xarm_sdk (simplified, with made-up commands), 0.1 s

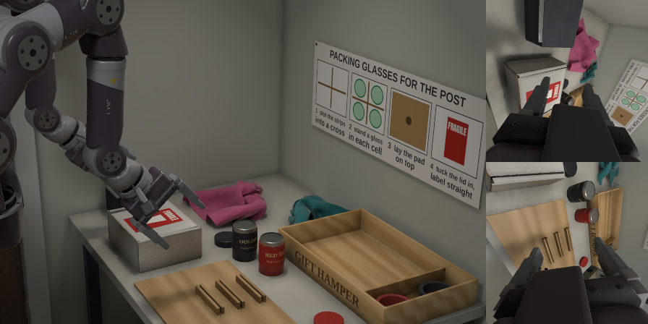R 449 -97 162, 66 2 -75, 75 -1 66, 94. L 444 209 172, 74 -1 -67, 67 0 74, 60. Base. Camera -139 -1389 838, 46 81 -36, 87 -49 1
right.set_servo_cartesian([449.4, -97.3, 162.1, 138.4, -1.1, 90.2])
right.set_gripper_position(849)
left.set_servo_cartesian([443.5, 209.0, 172.1, 131.9, 0.3, 89.7])
left.set_gripper_position(540)
base.move(0.0, 0.0, 0.0)

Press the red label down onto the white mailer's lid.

right.set_servo_cartesian([449.3, -97.4, 162.0, 138.4, -1.1, 90.2])
left.set_servo_cartesian([447.2, 237.3, 187.7, 131.9, 0.1, 89.9])
base.move(0.1, 0.0, 0.0)
